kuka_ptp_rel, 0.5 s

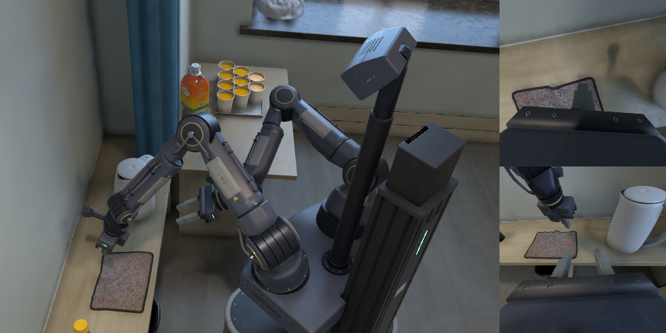R joints -5 80 48 115 21 -57 101, 405 216 154, 57 67 -48, 76 -64 0, 45. L joints -11 57 -59 98 66 27 131, 500 427 65, 27 16 -95, 49 -87 0, 0. Torso joints 170. Camera -473 954 1403, 48 -56 -67, -71 -70 9

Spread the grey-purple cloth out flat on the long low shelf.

L: PTP_REL {A1 2.99, A2 5.26, A3 3.93, A4 -4.59, A5 2.35, A6 -2.23, A7 0.92}
